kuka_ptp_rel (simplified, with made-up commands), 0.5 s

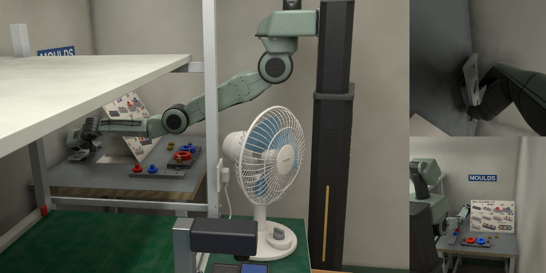R joints -9 56 34 -54 -50 1, 929 -40 824, 17 -78 -60, 98 18 4, 32, tips 19 21 149, 20 91 150, 8 52 88, -13 48 78. Torso joints 492. Base. Camera -174 1437 1371, 33 -90 -27, -94 -33 -3

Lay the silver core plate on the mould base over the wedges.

PTP_REL {A1 -0.10, A2 -0.74, A3 2.93, A4 1.36, A5 -1.38, A6 -2.16}
GRIP(15.5)
SET_thumb({thumb_x 0.4, thumb_y 10.8, thumb_z -3.4})
SET_index({index_x 0.7, index_y -11.0, index_z -3.3})
SET_middle({middle_x 0.0, middle_y 0.6, middle_z -5.7})
SET_ring({ring_x 0.0, ring_y 0.0, ring_z -3.7})
